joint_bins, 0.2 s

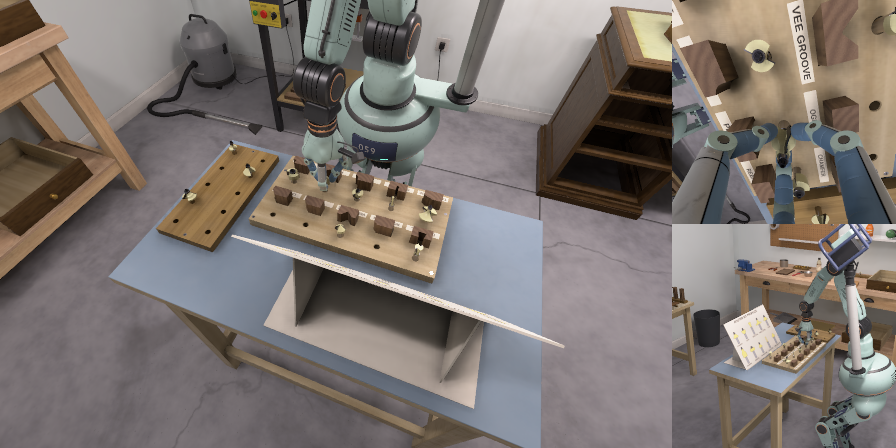R joints 7 10 131 2 30 35, 321 -44 43, -2 0 -100, 72 -69 -1, 17, tips 0 -16 146, 15 9 145, -14 8 146. Torso joints 215. Base. Camera 845 191 612, -57 -23 -79, -36 93 -1

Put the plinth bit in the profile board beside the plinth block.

128 129 128 128 126 128 4 128 128 128 128 128 128 128 128 128 128 128 128 128
